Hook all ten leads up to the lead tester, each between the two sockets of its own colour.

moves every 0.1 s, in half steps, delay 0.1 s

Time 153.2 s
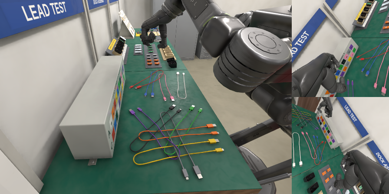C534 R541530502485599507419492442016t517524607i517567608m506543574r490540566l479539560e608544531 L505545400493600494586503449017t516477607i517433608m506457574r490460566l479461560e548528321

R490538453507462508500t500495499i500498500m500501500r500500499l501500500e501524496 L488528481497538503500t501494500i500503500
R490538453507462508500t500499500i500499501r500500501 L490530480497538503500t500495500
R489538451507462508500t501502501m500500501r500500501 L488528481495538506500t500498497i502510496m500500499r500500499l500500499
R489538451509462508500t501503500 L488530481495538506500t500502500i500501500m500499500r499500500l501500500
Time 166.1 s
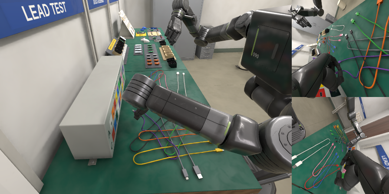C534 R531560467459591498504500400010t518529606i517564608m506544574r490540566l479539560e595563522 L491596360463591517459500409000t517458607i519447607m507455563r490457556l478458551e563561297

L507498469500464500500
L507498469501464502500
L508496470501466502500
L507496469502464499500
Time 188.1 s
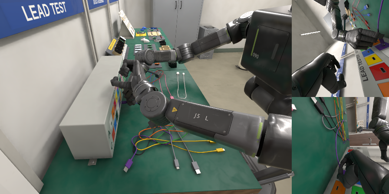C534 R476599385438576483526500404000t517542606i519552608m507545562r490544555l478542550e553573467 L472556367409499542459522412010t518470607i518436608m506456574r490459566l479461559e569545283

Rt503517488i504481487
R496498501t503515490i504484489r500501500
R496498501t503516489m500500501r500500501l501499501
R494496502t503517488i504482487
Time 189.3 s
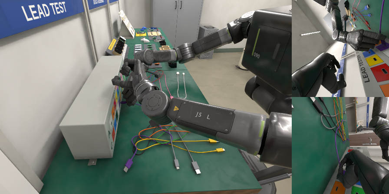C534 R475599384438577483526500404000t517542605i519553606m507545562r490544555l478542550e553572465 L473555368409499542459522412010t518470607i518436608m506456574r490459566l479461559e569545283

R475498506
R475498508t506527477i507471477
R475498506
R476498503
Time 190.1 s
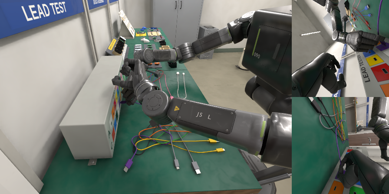C534 R475598384438576482527500404000t518543604i519553606m507545562r490544555l478542550e552572465 L474555367409498542459522412010t518470607i518436608m506456574r490459566l479461559e569545283

R481508506
R487508506
R491506505
R497504505
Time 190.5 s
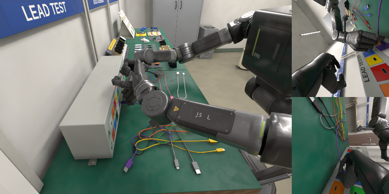C534 R475599384438576483526500404000t517543605i519553606m507545562r490544555l478542550e553572465 L473555367409499542459522412010t518470607i518436608m506456574r490459566l479461559e569545283

R501502504i507471476
R505502503
R507500502
R508498500t506527475i507471474
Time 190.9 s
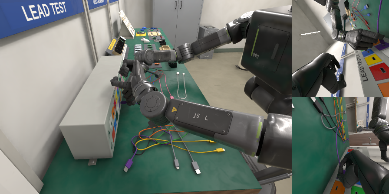C534 R475599385437576483526500403000t517543606i519553607m507545562r490544555l478542550e553573467 L472556367409499542459522412010t518470607i518436608m506456574r490459566l479461559e569545283

R504496501t506525479i507473478m500501500
R500496500t505521483i506476482m500501498r500501499l500501499
R496496501t504518486i505479485r500501498
R496498501t503514490i504482489r500500499
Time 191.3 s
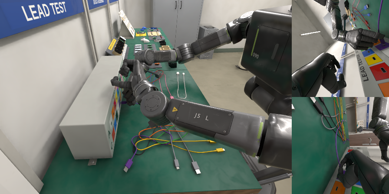C534 R476599385438576483526500404000t517542607i519553608m507546561r490544555l478543550e553573467 L473555367409499542459522412010t518470607i518436608m506456574r490459566l479461559e569545283

Rt503516488i504482487m500500501
R497498503t504520485i505480485r500500501l500499501
Rt504523482i505478482
Rt505525479i506476479m500500501l501499501
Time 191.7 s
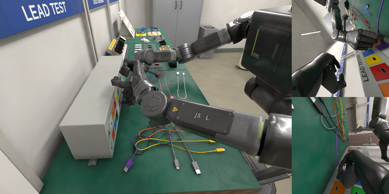C534 R476599385438576483526500404000t517541607i519552608m507546561r490544555l477542550e553572466 L473556367409499542459522412010t518470607i518436608m506456574r490459566l479461559e569545283

Rt506527476i507474476r500499501
Rt506529473i507472473
hold
R498498501
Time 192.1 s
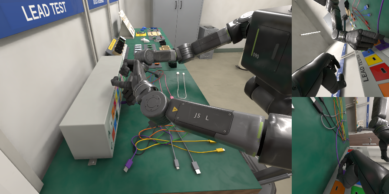C534 R476599385438576483526500404000t517541606i519552608m507546562r490543556l478542550e553572466 L473556367409499542459522412010t518470607i518436608m506456574r490459566l479461559e569545283

R496498501
R494498500
R491498498
R489498499
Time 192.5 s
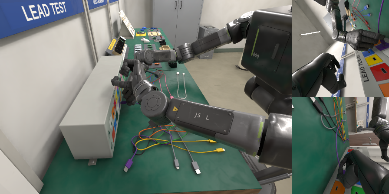C534 R475599385438577483526500404000t517542606i519552608m507546562r490543556l478542550e553572466 L473555367409499542459522412010t518470607i518436608m506456574r490459566l479461559e569545283

R487500500t506528474
R485500498
R481498499
R479498500t506528475
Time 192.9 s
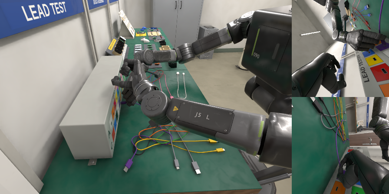C534 R475599384438577483526500404000t517543605i519553607m507546562r490543556l478542550e553572465 L473555368409499542459522412010t518470607i518436608m506456574r490459566l479461559e569545283

R477498501i507471475
R476498503t506527476i507471476
R476496505
hold
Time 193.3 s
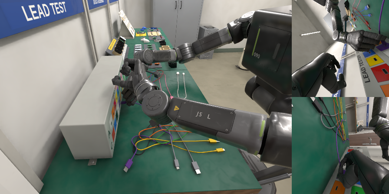C534 R475599384438577483527500404000t518543605i519553606m507546562r490543556l478542550e553572465 L473555368409498542459522412010t518470607i518436608m506456574r490459566l479461559e569545283

R477496501t506527477
hold
R477500501
hold
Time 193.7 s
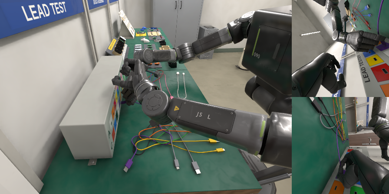C534 R475599384438577483527500404000t518543605i519553606m507546562r490543556l478542550e552572465 L473555367409498542459522412010t518470607i518436608m506456574r490459566l479461559e569545283

hold
hold
R482504501
R488504502e496494501
R492502502
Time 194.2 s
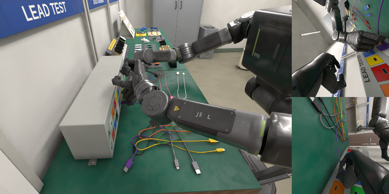C534 R475599384438576483527500404000t518543605i519553606m507546562r490543556l478542550e553572465 L473555367409498542459522412010t518470607i518436608m506456574r490459566l479461559e569545283

R497500503
R502500501
R507500502t506527476
R507500502t506528475i507471475
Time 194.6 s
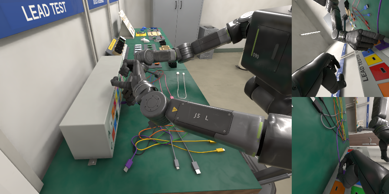C534 R475599384438576483526500404000t517543606i519553607m507546562r490543556l478542550e553572466 L472556367409499542459522412010t518470607i518436608m506456574r490459566l479461559e569545283

R507498502
Rt506525478i507473478r499501499
R501496502t505521482i506476481m500500498r499501498l500501499
R496498501t504518486i505479485
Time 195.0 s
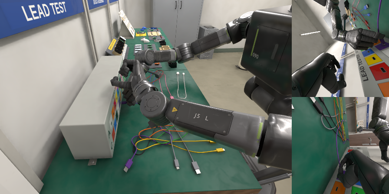C534 R476599384438576483526500404000t517543606i519553608m507546562r490543555l478542550e553572467 L473556367409499542459522412010t518470607i518436608m506456574r490459566l479461559e569545283

R494498502t503514489i504482489
R496498501t503516488i504482488m500500501
Rt504520485i505480485r500500501l500500501
Rt504523482i505478482
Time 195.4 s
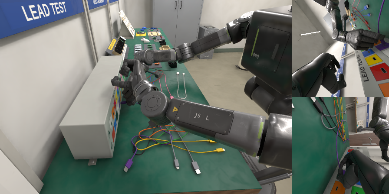C534 R475599385438576483526500404000t517540607i519552608m507546561r490544554l478543549e553572467 L473555367409499542459522412010t518470607i518436608m506456574r490459566l479461559e569545283

Rt505526479i506476479m500500501
Rt506528476i507474476l501499501
Rt506530473i507473473
hold
hold
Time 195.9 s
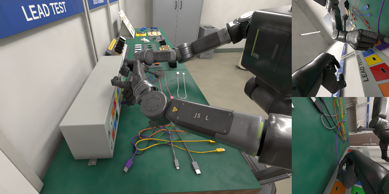C534 R475599385438576483526500404000t517541607i519552608m507546562r490544555l478542551e553572467 L473556367409499542459522412010t518470607i518436608m506456574r490459566l479461559e569545283

hold
R496498501
R494498500
R491498498
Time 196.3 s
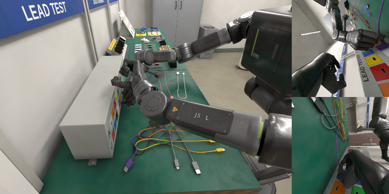C534 R475600385438576483526500404000t517542606i519552608m507546562r490544556l478542551e553572467 L473556367409499542459522412010t518470607i518436608m506456574r490459566l479461559e569545283

R489498499
R487496498t506528474
R483496499i507472474
R481496499t506528475
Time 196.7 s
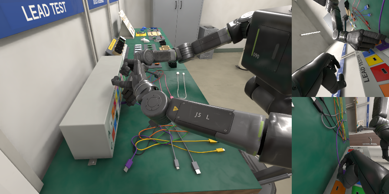C534 R475600385438577483526500404000t517542606i519553607m507546562r490544556l478542551e553572466 L473555368409499542459522412010t518470607i518436608m506456574r490459566l479461559e569545283

R479496498i507472475
R479496500
R478496503i507472476
R480494502
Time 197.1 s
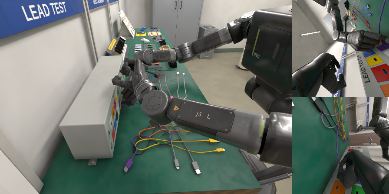C534 R475600385438577483527500404000t518543605i519553606m507546562r490544556l478542551e552571465 L473555368409499542459522412010t518470607i518436608m506456574r490459566l479461559e569545283

R479494498t506527477
hold
R480496498
R480500498
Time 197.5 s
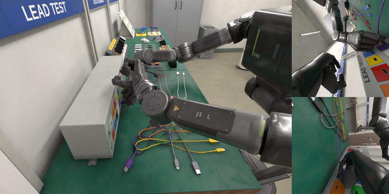C534 R475599385438577483527500404000t518543605i519553606m507546562r490544556l478542551e552571465 L473555368409498542459522412010t518470607i518436608m506456574r490459566l479461559e569545283

hold
hold
Ri507472477
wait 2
R483498499
R487498498
R491498498
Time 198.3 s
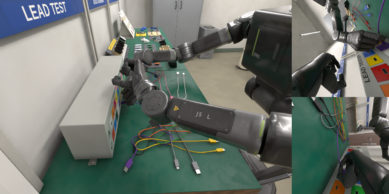C534 R475599385438576483527500404000t518543605i519553606m507546562r490544556l478542551e552572465 L473555368409499542459522411010t518470607i518436608m506456574r490459566l479461559e569545283

R494498500
R494498500500502500500
Rt506528476
R493498498499504498500
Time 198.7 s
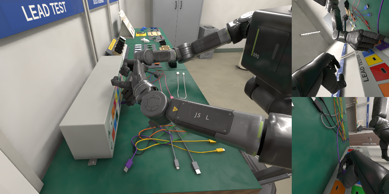C534 R475599385438577483526500403000t517543605i519553606m507546562r490544556l478542551e553572466 L473556367409499542459522411010t518470607i518436608m506456574r490459566l479461559e569545283

R493498498501504498500
R493496498501504498500
hold
R496496499499504498500
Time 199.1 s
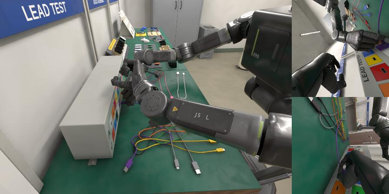C534 R475600385439578485524500403000t517543605i519553606m507546562r490544556l478542551e552572466 L473555367409499542459522412010t518470607i518436608m506456574r490459566l479461559e569545283

R496496499499504498500
R496498499501504498500i507471475
R496496499501504498500
R496496499501504498500
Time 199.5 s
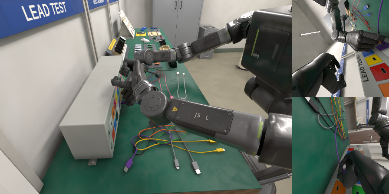C534 R475600385440579486522499402000t517543606i519553607m507546562r490544556l478542551e552571466 L473556367409499542459522412010t518470607i518436608m506456574r490459566l479461559e569545283

R496496499499504498500
R496498499499504498500
R496498499499504498500
R498498499501504498500
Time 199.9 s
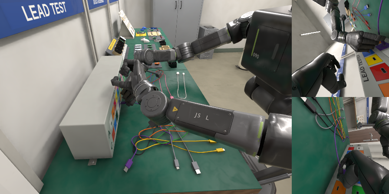C534 R475600384441580488519499402000t517543606i519553607m507546562r490544556l478542551e552571465 L473555367409499542459522412010t518470607i518436608m506456574r490459566l479461559e569545283

R498498499501504498500
R498498499499504498500
R498496501499504498500
R498496501499504498500
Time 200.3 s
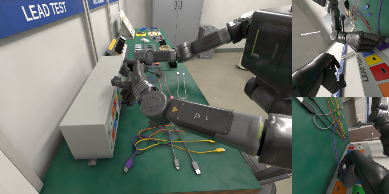C534 R475600384442581490516500401000t517543606i519553607m507546562r490544556l478542551e552571465 L473556367409499542459522412010t518470607i518436608m506456574r490459566l479461559e569545283

R498496501501504498500
hold
R498498501499504498500
R498498501499504498500
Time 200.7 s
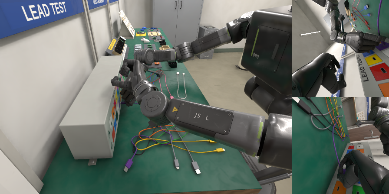C534 R475600384443582492514500401000t517543606i519553607m507546562r490544556l478542551e551570464 L473556367409499542459522412010t518470607i518436608m506456574r490459566l479461559e569545283

R500498500499504498500
R500498500501504498500
R500498500501504498500
R500498500501504498500t506527474
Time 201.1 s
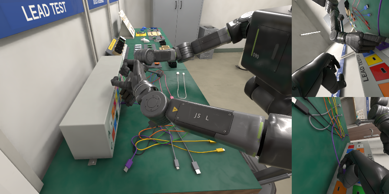C534 R475600384444583493511499401000t517543606i519553607m507546562r490544556l478542551e551570464 L473556367409499542459522412010t518470607i518436608m506456574r490459566l479461559e569545283

R501498502499504498500
R501498502499504496500
R501498502
R501498502501504498500t505525478i506473478
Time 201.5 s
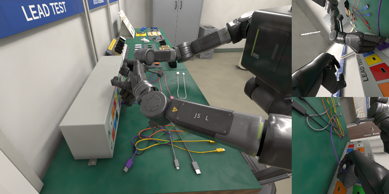C534 R475600384446584495509499400000t517543606i519553607m507546562r490544556l478542551e551570464 L473556367409499542459522412010t518470607i518436608m506456574r490459566l479461559e569545283

R502498501501504498500t505522482i506476482m500500499r500500499l500501499
R502498499501504498500t504518486i505479486r500501498
R502498499499504498500t503515489i504482489r500500499
R501498502499504498500t503515489i504484489
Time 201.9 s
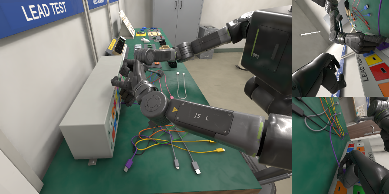C534 R475600384447585497506500400000t517542607i519552608m507546561r490544555l478542550e551570463 L473556367409499542459522412010t518470607i518436608m506456574r490459566l479461559e569545283

R501498504499504498500t503519486i504481486m500500501r500500501l501500501
Rt503516489i504484489
hold
hold
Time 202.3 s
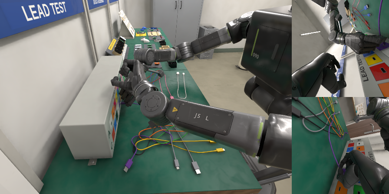C534 R476600384448585498504500400000t517541607i519552608m507546562r490544555l478542550e551570463 L473556367409499542459522412010t518470607i518436608m506456574r490459566l479461559e569545283

Rr500499500
Rl500499500
hold
R501498502
R499498502501500504500
R496498501500500506500
R494498502498500509500t503518487i504482487
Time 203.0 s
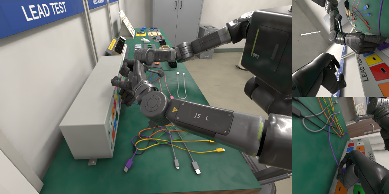C534 R475600384448585498504500400000t517540607i519552608m507546562r490543556l478542551e551570463 L473556367409499542459522412010t518470607i518436608m506456574r490459566l479461559e569545283

R492498502t504522484i505479484
R489498503t505524481i506477481
R486498502t505527478i506475478
R484498503t506529475i507474475
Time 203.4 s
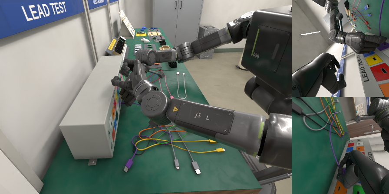C534 R475600384445583497504500400000t517540607i519551608m507546562r490543556l478542551e551570463 L473555367409499542459522412010t518470607i518436608m506456574r490459566l479461559e569545283

R484498503501500502500t506530473i507473473
R482498503
R484496503i507473474
R487494506t506529474
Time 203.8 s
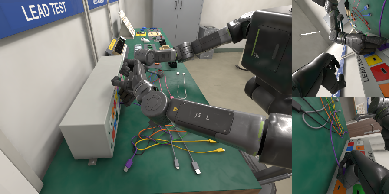C534 R474600384445583498504500400000t517541606i519551607m507546562r490543556l478542551e551570463 L473555367409499542459522412010t518470607i518436608m506456574r490459566l479461559e569545283

Rt506529475
R488492502
hold
R488494502
R488496502
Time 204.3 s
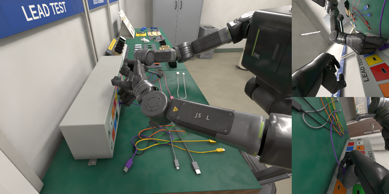C534 R474600384445583498504500400000t517542606i519552607m507546562r490543556l478542551e551570462 L473555367409499542459522412010t518470607i518436608m506456574r490459566l479461559e569545283

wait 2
R496494499t506528476i507473476m500499501 L489502497504498493500
R504494499t503519486i504482486m500498504r500499502l501499503 L477506492509494487500
R506494498t501502497i500499497m500498507r500498506 L475506493510494484500
R506494498t501491501i499509500r500497507l501499505 L482502495507496488500
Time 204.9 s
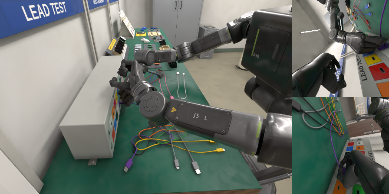C534 R474600384444583498504500400000t517541606i519552608m507544564r490543556l478541551e551570463 L470556366408501540462526412010t518470607i518436608m506456574r490459566l479461559e569545284

R511484501t501491501i499510500r500499507l500499504 L493498498504498493500
R515472500500502500500t500491500i498510501m500500502 L500496500501498498500
R518470503500510500500t500496500i500504501m499500502r500500502l500500502
R520478502499516498500t500500499i500500501m499500505r500500502
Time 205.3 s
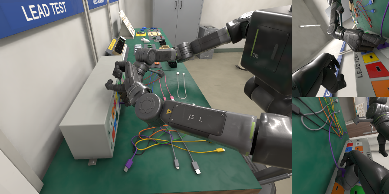C534 R475597384444583498504500400006t518532607i518562607m507543569r490540565l478540556e551570464 L468557365408506538465532412010t518470607i518436608m506456574r490459566l479461559e568545285

R525484505499524498500t500501500i500499500r500500501l501500502
R528486508499532498500m500500502
R526488517499538498500m500501501e506506513
R525494526499538496500l500499501
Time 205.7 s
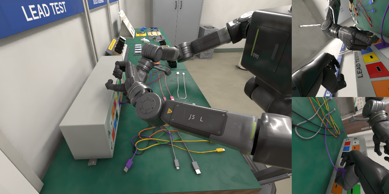C534 R479594385445583507488500401006t518532606i518563608m506543574r490540566l479540559e552571466 L468557365408506538466532412010t518470607i518436608m506456574r490459566l479461559e568545285

R521496533497540497500
R521498533498540499500
R519496536498540499500
R521498535498540499500
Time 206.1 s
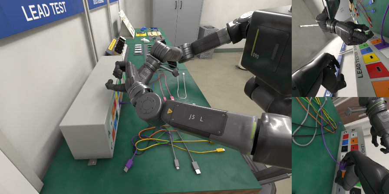C534 R484593391450585520462499408006t518532606i518563608m506544574r490540566l479539559e554573468 L468557365408506538465532412010t518470607i518436608m506456574r490459566l479461559e568546285

R521498535498540499500
R521498535499540498500
R521496533499538498500
R521498533499540496500
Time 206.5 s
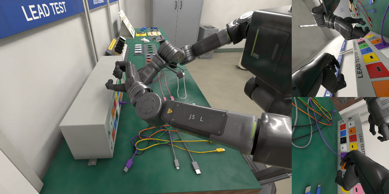C534 R488593398458585531438498422006t518532606i518563608m506544574r490540566l478539560e556576469 L468557365408506538465532412010t518470607i518436608m506456574r490459566l479461559e568546285

R521500533499540496500
R521498535499540498500
R521496535498538499500
R521498535498540499500
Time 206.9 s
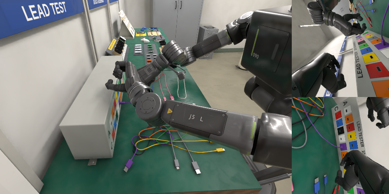C534 R492593405470587540419499441006t518532606i518563608m506544574r490540566l478539560e557578468 L468557365408506538465532412010t518470607i518436608m506456574r490459566l479461559e568546285

R521498533499540498500
R520498532499540498500
R521498527499538498500
R523498522498538499500
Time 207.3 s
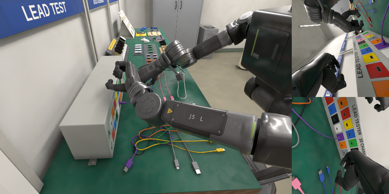C534 R496593412482588545406499465006t518532606i518563608m506544574r490540566l478539560e557580466 L468557365408506538465532412010t518470607i518436608m506456574r490459566l479461559e568546285

R527498513498540499500
R527494500498536501500e489488476
R521490473497522503500e454424506
R516492478498514501500e429352540
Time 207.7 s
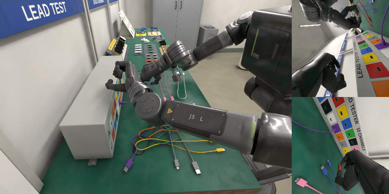C534 R501593415494588546401499488006t518532606i518563608m506544574r490540566l478539560e557580461 L468557365408506538465532412010t518470607i518436608m506456574r490459566l479461559e568545285

R514502512501522498500e437342548
R514506527501524496500e468398526
R516502512497522497500e487458500
R521498494496524499500e488466481
